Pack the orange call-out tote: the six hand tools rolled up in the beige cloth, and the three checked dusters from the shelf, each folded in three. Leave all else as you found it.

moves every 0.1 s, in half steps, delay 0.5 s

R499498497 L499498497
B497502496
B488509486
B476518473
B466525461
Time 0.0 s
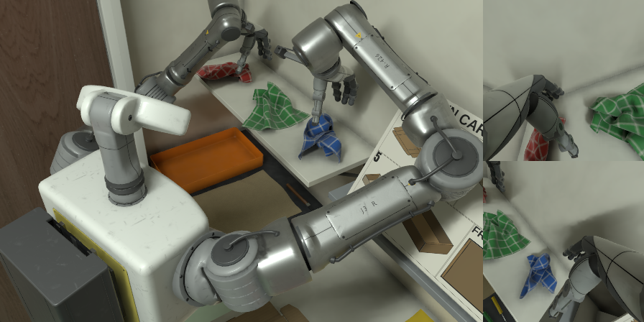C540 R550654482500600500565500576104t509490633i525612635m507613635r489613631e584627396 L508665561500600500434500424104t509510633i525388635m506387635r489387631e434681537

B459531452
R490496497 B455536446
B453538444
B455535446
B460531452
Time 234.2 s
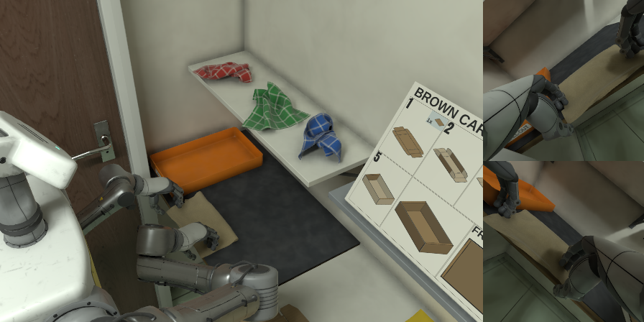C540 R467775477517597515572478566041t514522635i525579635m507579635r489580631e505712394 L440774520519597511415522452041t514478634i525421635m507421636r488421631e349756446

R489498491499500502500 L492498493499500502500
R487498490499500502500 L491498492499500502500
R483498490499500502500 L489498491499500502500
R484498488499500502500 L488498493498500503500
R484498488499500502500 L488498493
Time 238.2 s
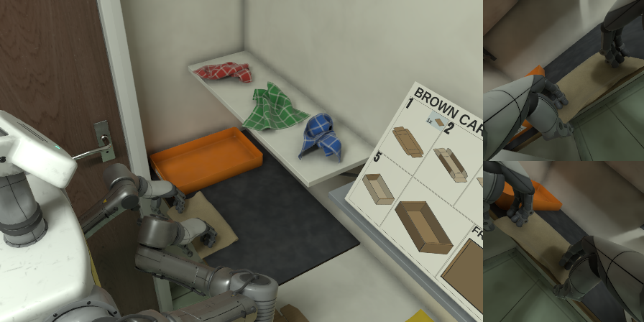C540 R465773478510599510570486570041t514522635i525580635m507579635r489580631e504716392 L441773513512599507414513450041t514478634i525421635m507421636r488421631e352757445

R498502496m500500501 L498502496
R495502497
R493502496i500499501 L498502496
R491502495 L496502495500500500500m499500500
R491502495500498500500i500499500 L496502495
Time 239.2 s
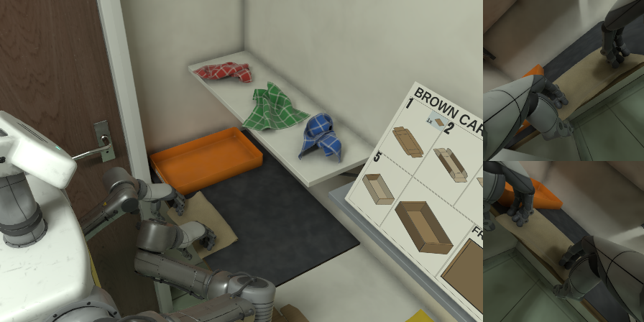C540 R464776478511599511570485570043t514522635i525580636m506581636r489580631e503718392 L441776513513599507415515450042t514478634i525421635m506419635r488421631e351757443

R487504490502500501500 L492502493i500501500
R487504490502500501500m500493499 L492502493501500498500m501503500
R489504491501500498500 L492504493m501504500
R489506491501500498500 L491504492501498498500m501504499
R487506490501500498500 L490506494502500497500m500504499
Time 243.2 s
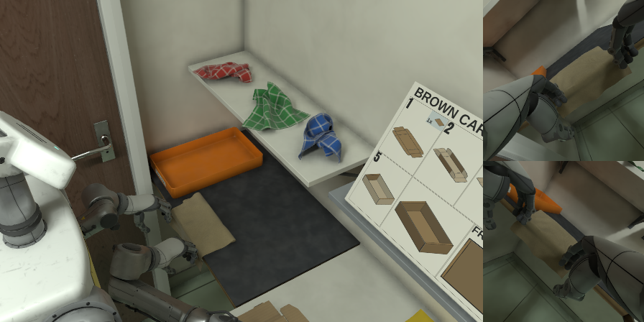C540 R453777467518597519568474569041t514522635i525579635m506579635r489580631e491737380 L431776506520597512416523451061t512488634i525411636m507410636r488410631e337752431

R528456473500496500500e537484485 L545470494496502507500
R534458471498494499500e542482481 L559474498496502507500
R538456472498492499500e545478476 L567474501496502507500
R538460472500490500500e547476472 L569476502497502505500
R540460473500490500500 L568480503497500505500
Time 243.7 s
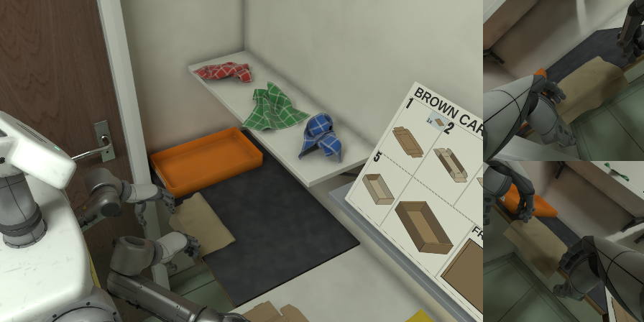C540 R456765461516597518566475571041t514522635i525579635m506579635r489580631e497735377 L434766503513599508415516450076t511495634i525403636m507403636r488402631e340753439

R539464474500492500500 L565484504497500505500
R535468477500492500500 L557488506499502506500
R534472478500492500500 L547496507
R533474480500492500500 L538502506498500503500
R532474482501492498500e539470470 L533510508
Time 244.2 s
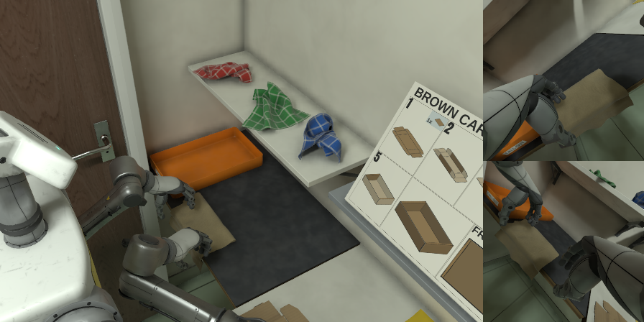C540 R465754453515597519561476576041t514522635i525579635m506579635r489580631e508730371 L450760503508600504413509451076t511495634i525403636m507403636r488402631e357757454

R531476484500492500500 L533516508498500503500
R532478486500492500500 L530518509
R529480487500492500500 L526520507499500502500
R523484488500494500500 L520516505499500502500
R518488490500496500500 L515512502
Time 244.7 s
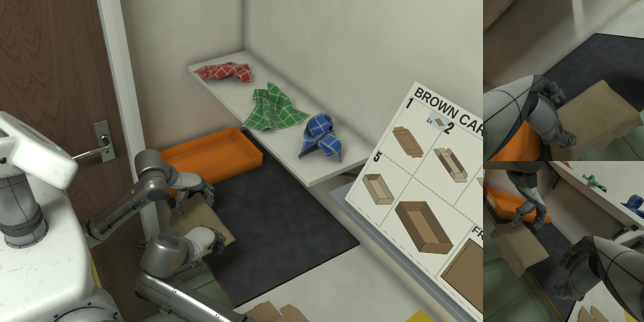C540 R475746448513597520555476580041t514522635i525579635m506579635r489580631e519724362 L464759506503600502413503451076t511495634i525403636m507403636r488402631e373758464

R509494493 L507506500500500500500
hold
hold
hold
R499498497
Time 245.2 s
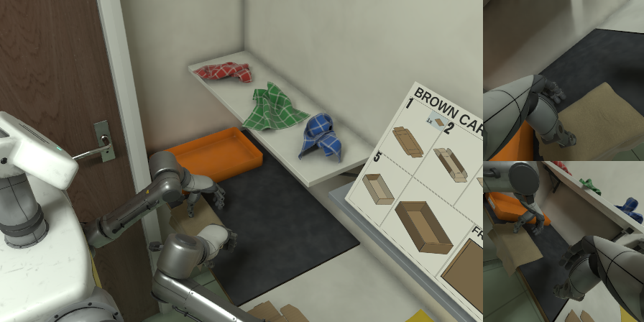C540 R483741445512597521549476584041t514522635i525579635m506579635r489580631e527717353 L471765508500600500413500451076t511495634i525403636m507403636r488402631e380758466

L499500497
L498504499
L498508499
L499512497
L499514497
L498514496
L498516496
L499516497
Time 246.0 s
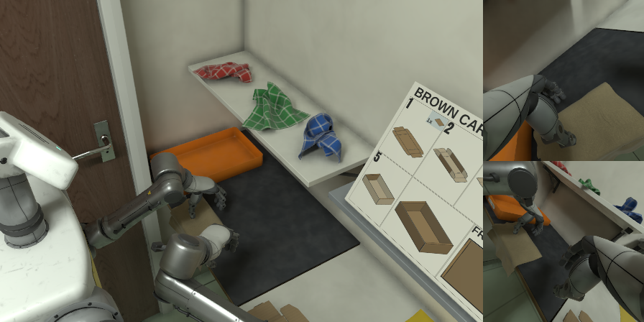C540 R483741445512597521549476584041t514522635i525579635m506579635r489580631e528717353 L471766508500600500413500451076t511495634i525403636m507403636r488402631e380758465

L498514499
L498512499
L499510497
L499508497
L498506496
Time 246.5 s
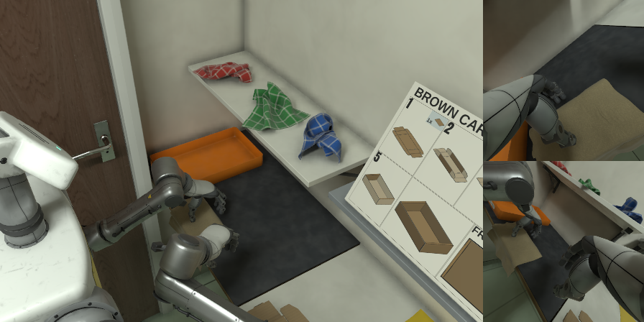C540 R483741445512597521549476584041t514522635i525579635m506579635r489580631e528717353 L471771508500600500413500451076t511495634i525403636m507403636r488402631e378758463

hold
L498498499
hold
hold
hold
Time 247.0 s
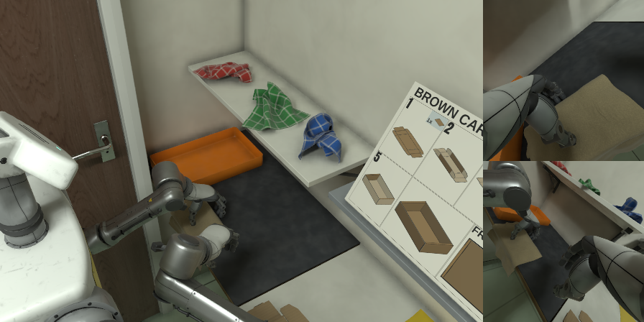C540 R483741445512597521549476584041t514522635i525579635m506579635r489580631e528717353 L471774508500600500413500451076t511495634i525403636m507403636r488402631e377759462

Li500501500m500502500r500502500
Lt500497500i500504500m500505500r500505500
hold
Li500504500m500505500r500505500
Lt500497500i500504500m500505500r500505500
Li500505500m500505500r500505500
Lt500497500i500505500m500506500r500505500
Lt500497500i500505500m500506500r500505500
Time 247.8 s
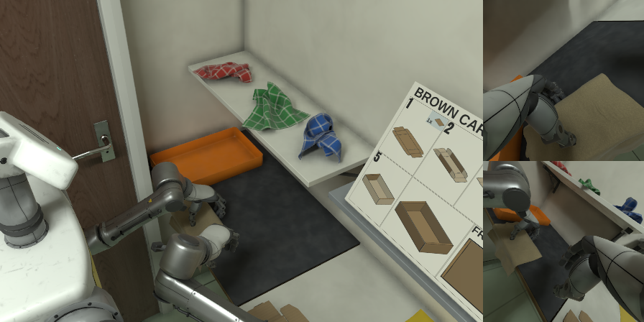C540 R483741445512597521549476584041t514522635i525579635m506579635r489580631e528717353 L471774508500600500413500451072t511494634i525405636m507406636r488405631e377759462

Lt501497500i500505500m500506500r500505500
Lt501497500i500505500m500506500r500505500
Lt501496500i500505500m500506500r500505500
Lt501496500i500505500m500506500r500505500
Lt501496500i500505500m500507499r500505500
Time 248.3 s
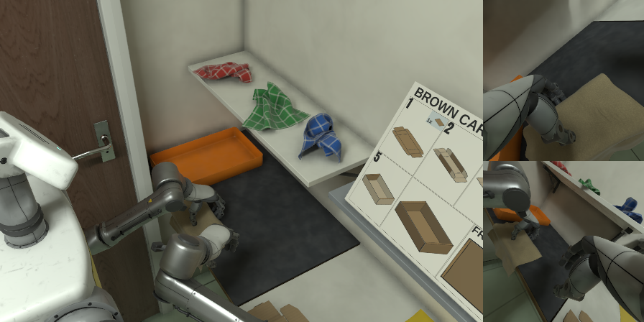C540 R483741445512597521549476584041t514522635i525579635m506579635r489580631e528717353 L471774508500600500413500451061t512490634i525412636m507413636r488413631e377759462

Lt501495500i500505500m500507499r500505500
Lt501495500i500506500m500507499r500505500
Lt501494500i500506500m499506500r500505500
Lt501494500i500506500m499505500r500505500
Lt501493500i500506500m500505500r500505500
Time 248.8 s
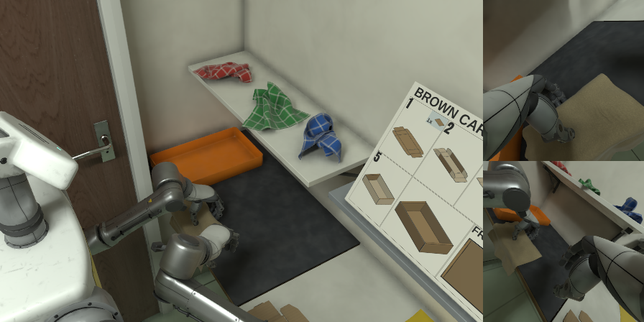C540 R483741445512597521549476584041t514522635i525579635m506579635r489580631e528717353 L471774508500600500413500451048t513485634i525419636m507421636r488421631e377759462

Lt501497500i500506500m500506500r500506500
Li500507499m500507499r500506500
Li500508499m500504499r500506500
Lt501494499i500503499r500506499
Lt502486498i499505498m500504498
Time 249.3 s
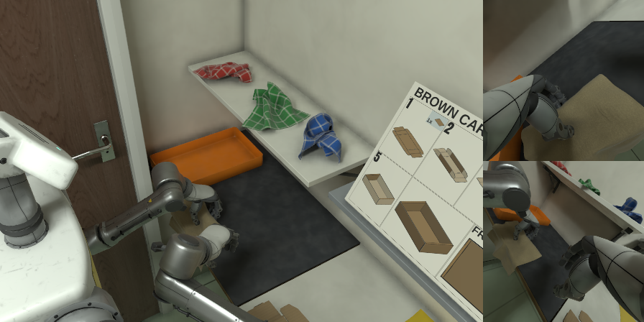C540 R483741445512597521549476584041t514522635i525579635m506579635r489580631e528717353 L471774508500600500413500451037t513481635i525427636m506428636r489428632e377759462

Lt502479497i499508497m500506498
Lt502478496i499510497
Lt502479497
Lt501486498i499506498m499504498r500502499
Lt501488499i499505499m499504499
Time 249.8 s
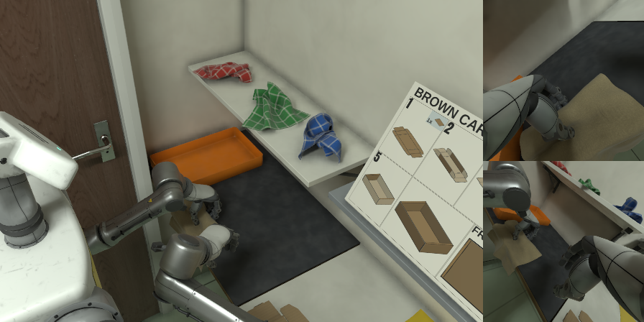C540 R483741445512597521549476584041t514522635i525579635m506579635r489580631e528717353 L471774508500600500413500451036t513484635i525432636m507432636r488435632e377759462

Lt501487499
Lt501487499
Lt502486498
Lt502486498i499506498
Lt502486498
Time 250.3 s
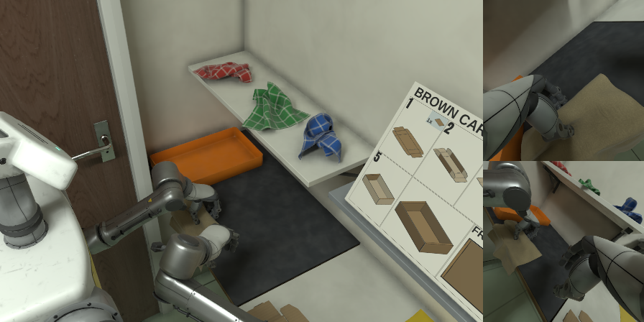C540 R483741444512597521549476584041t514522635i525579635m506579635r489580631e528717353 L471774508500600500413500451033t513482634i525432635m507433636r488435632e377759462

Lt502486498
Lt502486498
Lt502486498
Lt502486498
Lt502486498
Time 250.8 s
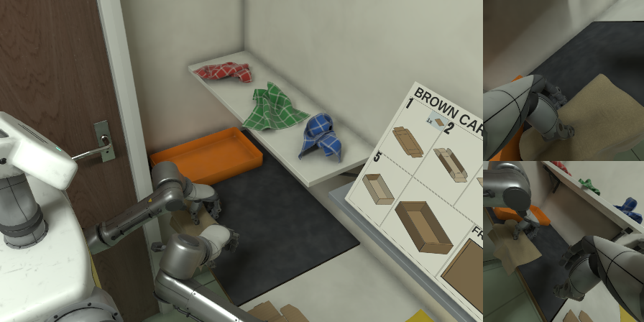C540 R483741444512597521549476584041t514522635i525579635m506579635r489580631e528717353 L471774508500600500413500451034t513483635i525432636m506432636r488435631e377759462

Lt502486498
Lt502486498
Lt502486498
Lt502486498
Lt502486498
Lt502486498
Lt502486498
Lt502486499
Lt502486499
Lt502486498
L499500497t502486498
L501498498t501486498i500506499m500504498
L501496498t501486498
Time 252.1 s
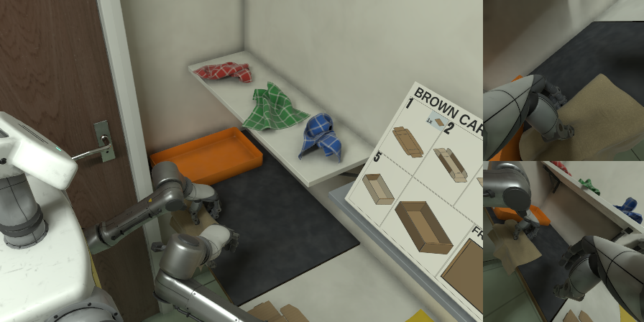C540 R483741444512597521549476584041t514522635i525579635m506579635r489580631e528717353 L471774508500600500413500451034t513482634i525432636m506432636r488435631e377759462

L499492497t501488499r500501500
L498488499t501490499
L500488500t501491499m500504499
L501486498t500493499i499505499m500504500
L501484498t500493499r500501500
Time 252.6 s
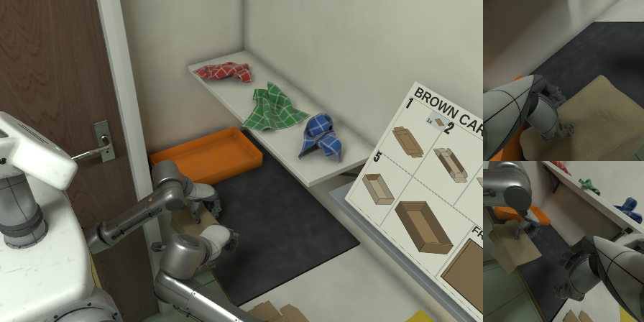C540 R483741445512597521549476584041t514522635i525579635m506579635r489580631e528717353 L471773508500600500413500451029t514479634i525433636m506433636r488436631e377758463

L499482497t500493499i499505499m500504500
L499484497t501491498i499506499m500504499r500502499
L501484498t500491498i500506499m500504499
L501484498t500491498i500506499m500504499
L501484498t501490498i499507498m500505499
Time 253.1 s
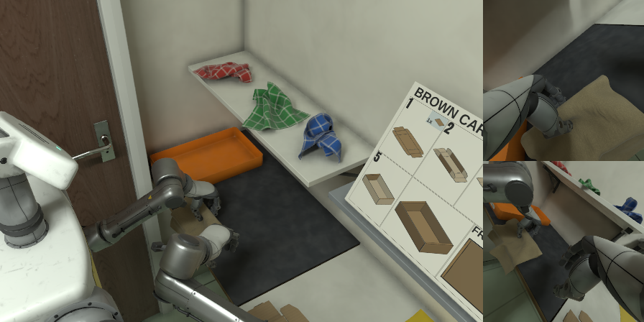C540 R483741445512597521549476584041t514522635i525579635m506579635r489580631e528717353 L471770508500600500413500451019t515472634i525437635m506437635r488436631e378758464

L501484498t501488497i499508497m500505498
L501486498t501486497i499509497m500506498
L499488497t501484496
L498490499t501485496i498508497m500506498r500501500e510500499
L498492499t501491497i498506498r501500500
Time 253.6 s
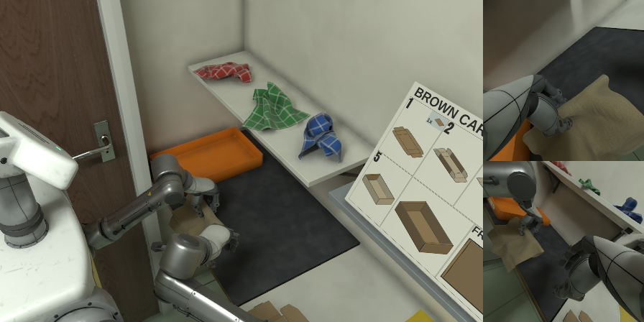C540 R483741445512597521549476584041t514522635i525579635m506579635r489580631e528717353 L471767508500600500413500451011t516468633i525441635m506440635r488438631e379758465

L499494497t500495499i499504499m499504499r500499500
Lt500495499r500499500
Lt500494499
Lt501492499i499504499m500504499
Lt501491498i499505499
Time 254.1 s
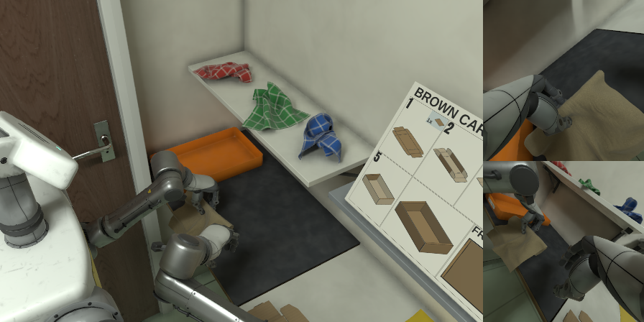C540 R483741445512597521549476584041t514522635i525579635m506579635r489580631e528717353 L471764508500600500413500451006t516465634i525443635m507442635r488438631e381757466

Lt501489497i499506498m500505498
Lt501487496i499508497m500506497
Lt501486496m500507497
Lt501485496i498508497
Lt502484495i498509497m499507497
